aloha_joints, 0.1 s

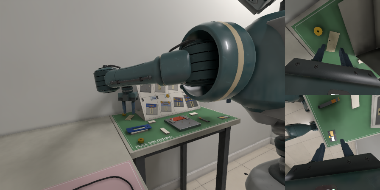R joints 113 44 -114 126 -81 74 -17, 354 -152 957, 0 0 -100, 100 8 1, 50. L joints 80 49 -83 73 84 -88 -7, 548 348 894, -1 0 -100, -51 -86 0, 45. Torso joints 381. Base. Camera -232 440 1161, 95 -22 -21, -24 -97 -6
[1.393, 0.850, -1.453, 1.267, 1.463, -1.528, -0.118, 0.41, 1.973, 0.769, -1.986, 2.199, -1.413, 1.299, -0.300, 0.46, 0.381, 0.000, 0.000, 0.000]

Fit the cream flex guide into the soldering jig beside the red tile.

[1.394, 0.834, -1.450, 1.241, 1.461, -1.529, -0.119, 0.41, 1.972, 0.769, -1.986, 2.199, -1.413, 1.298, -0.300, 0.46, 0.381, 0.000, 0.000, 0.000]
